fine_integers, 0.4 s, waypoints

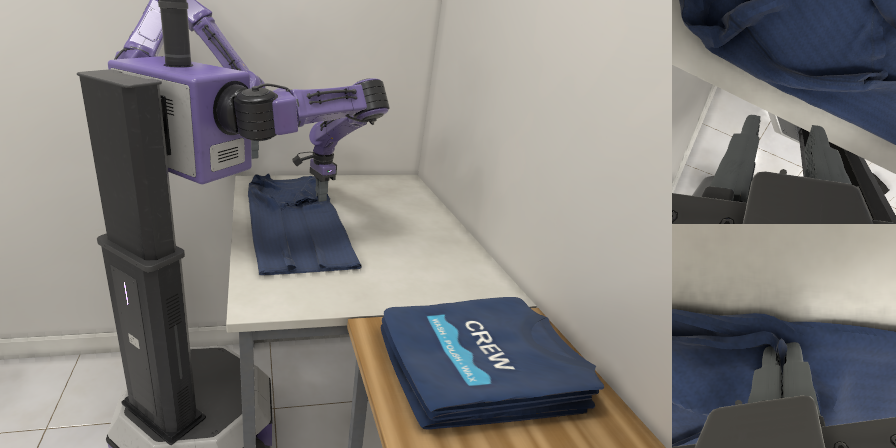R 481 -128 22, 0 0 -100, -42 -91 0, 6. L 350 65 162, 0 0 -100, -44 -90 0, 40. Base. Camera -704 -1012 638, 74 51 -44, 59 -81 6
48077,-12801,2224,30677,-6715,-57,620,34956,6486,16151,30602,-7052,-43,4003,0,0,0

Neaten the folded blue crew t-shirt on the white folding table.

48121,-12521,2224,30682,-6715,-8,127,34918,6511,16165,30581,-7067,-57,4003,-1,0,11
